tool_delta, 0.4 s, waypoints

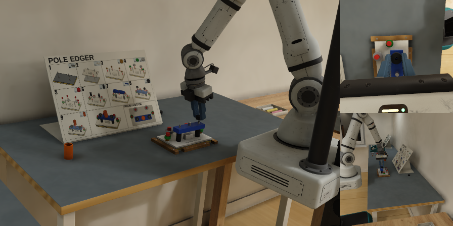R 147 510 1487, 22 96 20, 67 0 -74, 22. Base. Camera 614, 3 33 95, 100 -8 0

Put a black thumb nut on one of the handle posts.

R497500509500500500478 B500500500
